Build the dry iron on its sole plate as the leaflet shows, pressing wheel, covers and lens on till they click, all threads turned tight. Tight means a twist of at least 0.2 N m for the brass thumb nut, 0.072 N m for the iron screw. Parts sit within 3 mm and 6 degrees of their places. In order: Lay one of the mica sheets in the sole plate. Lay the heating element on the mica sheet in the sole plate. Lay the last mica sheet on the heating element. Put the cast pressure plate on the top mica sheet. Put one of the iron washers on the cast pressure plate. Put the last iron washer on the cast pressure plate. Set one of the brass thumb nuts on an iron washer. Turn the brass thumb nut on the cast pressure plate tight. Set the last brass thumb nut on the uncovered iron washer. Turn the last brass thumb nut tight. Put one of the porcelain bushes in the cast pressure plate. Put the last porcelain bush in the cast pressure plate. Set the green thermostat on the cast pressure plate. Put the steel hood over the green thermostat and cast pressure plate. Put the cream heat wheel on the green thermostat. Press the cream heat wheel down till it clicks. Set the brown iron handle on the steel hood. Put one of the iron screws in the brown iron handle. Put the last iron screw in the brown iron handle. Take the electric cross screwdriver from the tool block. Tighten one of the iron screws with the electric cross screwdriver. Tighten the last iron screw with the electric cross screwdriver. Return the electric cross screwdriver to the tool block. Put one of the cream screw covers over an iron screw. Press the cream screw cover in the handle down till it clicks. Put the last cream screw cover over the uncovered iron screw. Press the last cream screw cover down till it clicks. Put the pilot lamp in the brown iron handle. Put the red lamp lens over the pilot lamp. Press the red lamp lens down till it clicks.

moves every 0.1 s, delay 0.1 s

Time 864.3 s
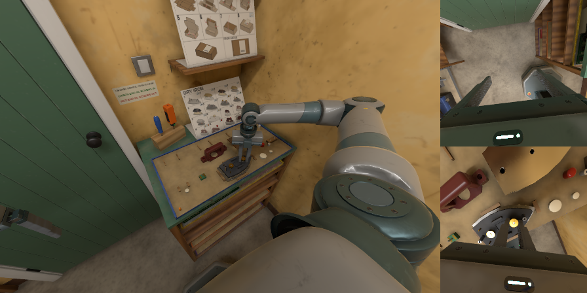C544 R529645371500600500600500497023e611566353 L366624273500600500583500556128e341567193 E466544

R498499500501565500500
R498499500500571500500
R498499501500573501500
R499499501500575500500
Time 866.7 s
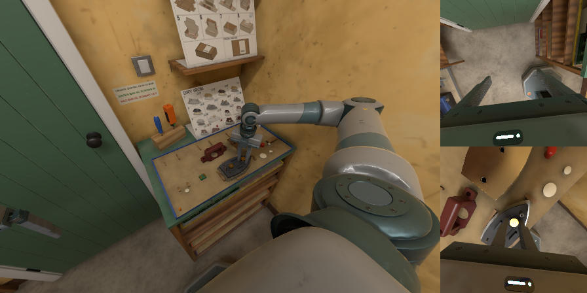C544 R528645371500600500594500466028e610566353 L366624273500600500583500556128e341567193 E466544

R500499499500511500496
R498499500500549500497
R498499500500567500500
R498499501500573500500e498500502
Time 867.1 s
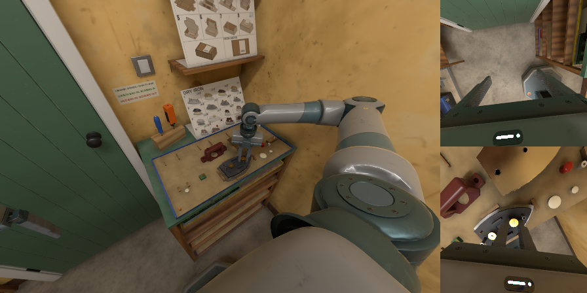C544 R528645371500600500597500476025e610566353 L366624273500600500583500556128e341567193 E466544

R498499501501574500500
R499499501501574500500
R499499501500574500500
R500499501500574500500
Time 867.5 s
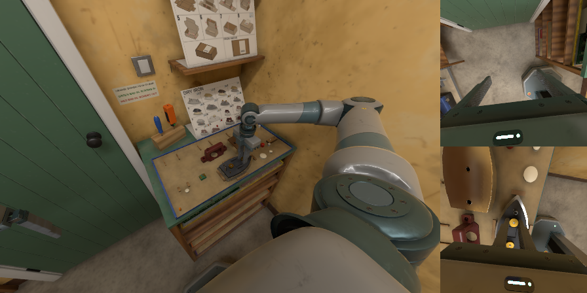C544 R528645372500600500547500412024e610566353 L366624274500600500583500556128e341567193 E466544

R501499501500574500500
R501499501500557500503
R501499499500513500500
R500499498500469500500e498497502
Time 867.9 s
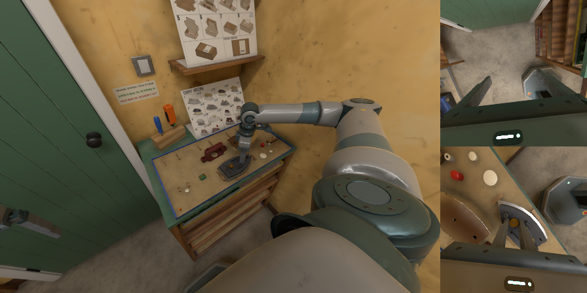C544 R528645372500600500468500405027e610567353 L366624273500600500583500556128e341567193 E466544

R500499497500440500500
R500499497500430500500
R501499497500427500500
R501499497500426500500
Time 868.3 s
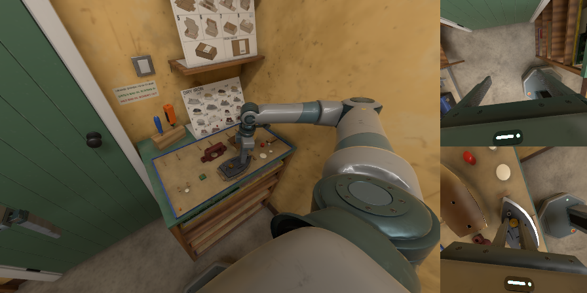C544 R528645372500600500514500401027e610567353 L366624273500600500583500556128e341567193 E466544

R502499497500426500500
R502499497500426500500
R503499498500426500500e501496500
R503499499500429500497
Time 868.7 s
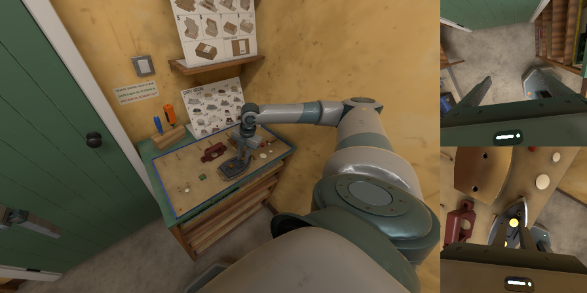C544 R528645371500600500584500445027e610566353 L366624273500600500583500556128e341567193 E466544

R502499499500463500500
R500499499500508501497
R498499500500546501500
R498499500500565500500
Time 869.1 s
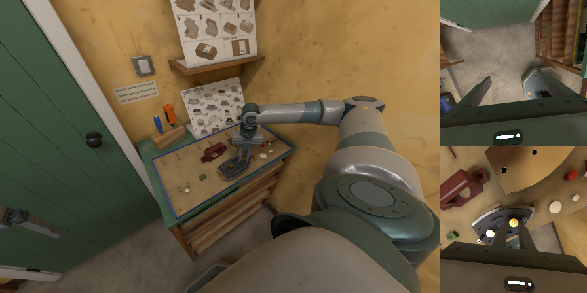C544 R529645371500600500600500492024e611566353 L366624273500600500583500556128e341567193 E466544

R498499500500571500500
R498499501500574500500e495501503
R499499501500575500500
R499499501500575500500
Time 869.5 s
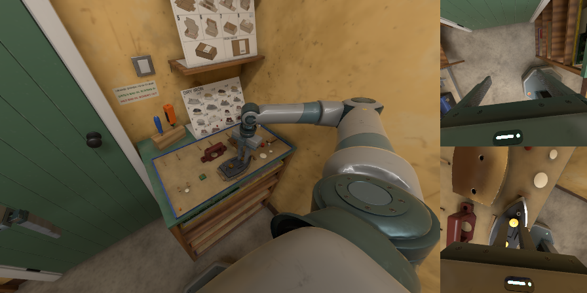C544 R528645372500600500566500425024e610567353 L366624273500600500583500556128e341567193 E466544

R500499501500575500500
R500499501500575500500
R501499501500561500500
R501499500500538500500
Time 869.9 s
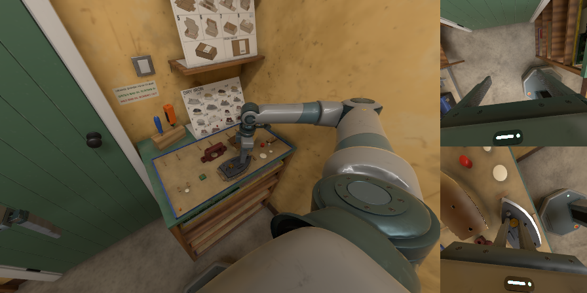C544 R528645372500600500486500401024e610567353 L366624273500600500583500556128e341567193 E466544

hold
hold
hold
hold
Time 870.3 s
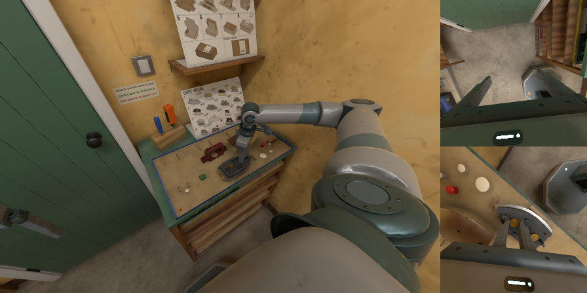C544 R528645373500600500455500411024e610568353 L366624273500600500583500556128e341567193 E466544

R500499498500476500504
R500499497500452500500e498497502
R500499496500433500500
R500498497500427500500
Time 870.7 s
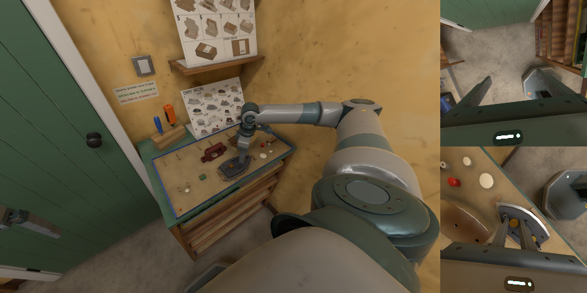C544 R528645373500600500475500403028e610568353 L366624273500600500583500556128e341567193 E466544

R501499496500425500500
R501499497501424500500
R502499497501425500500
R502499498501427500500e499496501
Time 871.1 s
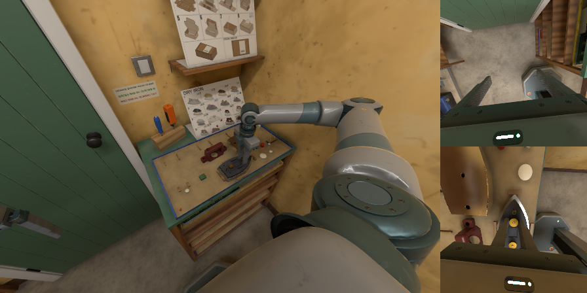C544 R528645372500600500556500417028e610567353 L366624273500600500583500556128e341567193 E466544

R503499498500428500500
R503499499500431500497
R502499499500466500500
R500499499500511500497
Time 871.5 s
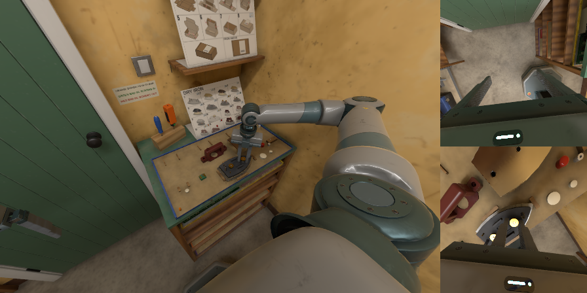C544 R528645371500600500599500485025e611565353 L366624273500600500583500556128e341567193 E466544

R499499500500549500500
R498499500500567500500
R498499501500573500500e498501502
R498499501500574500500
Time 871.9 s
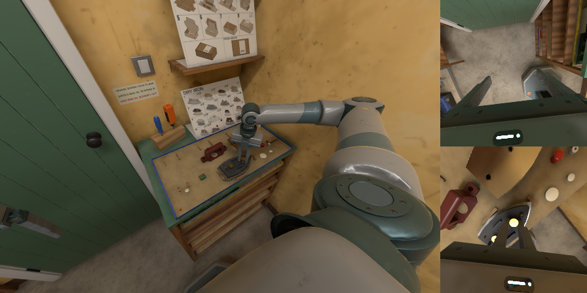C544 R528645371500600500590500457024e610566353 L366624273500600500583500556128e341567193 E466544

R499499501500574500500
R499499501500574500500
R500499501500574500500
R501499501500574500500
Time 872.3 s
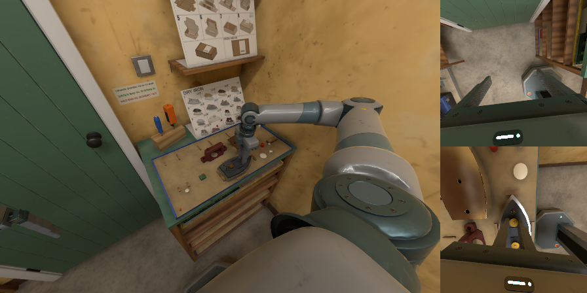C544 R528645372500600500527500404024e610567353 L366624273500600500583500556128e341567193 E466544

R501499501500557500504
R501499499500513500500e497498502
R500499498500469500500
R500499497500440500500
